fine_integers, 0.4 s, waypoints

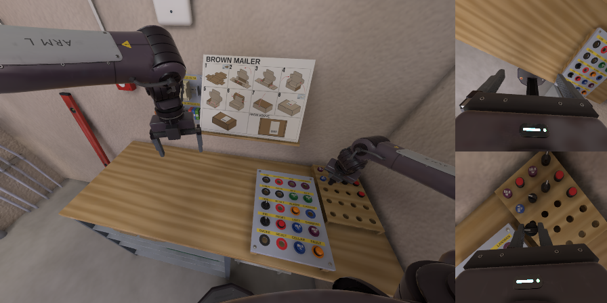R 470 -587 153, 24 -35 -91, -83 -55 0, 27. L 514 66 400, 0 0 -100, 0 -100 0, 110. Base. Camera 138 -18 734, 71 -13 -69, -18 -98 0
46992,-58703,15276,25392,-13673,5692,2748,51374,6568,39998,-31388,1,55,11000,0,0,0

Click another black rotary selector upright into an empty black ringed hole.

46291,-43265,16329,21488,-18308,4700,42,51317,6528,40049,-31393,3,25,11000,0,-3,-4
